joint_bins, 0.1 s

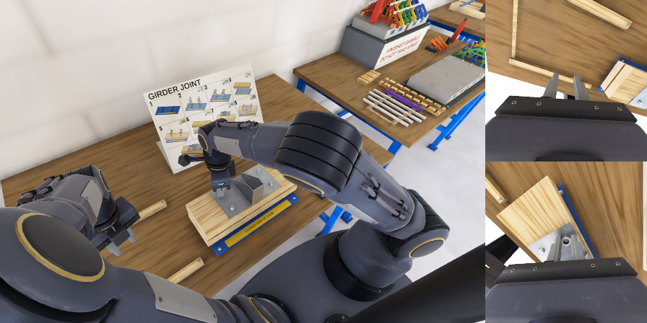R joints -69 66 -55 93 39 56 115, 433 44 115, 0 0 -100, 94 -35 0, 18. L joints 13 12 -1 114 -25 52 21, 376 327 171, 0 0 -100, 35 -94 0, 29. Torso joints 582. Base. Camera 33 234 760, 54 -36 -76, -52 -85 3

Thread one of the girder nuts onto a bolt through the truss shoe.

128 128 128 128 128 128 128 77 128 128 128 128 128 128 128 67 128 128 128 128
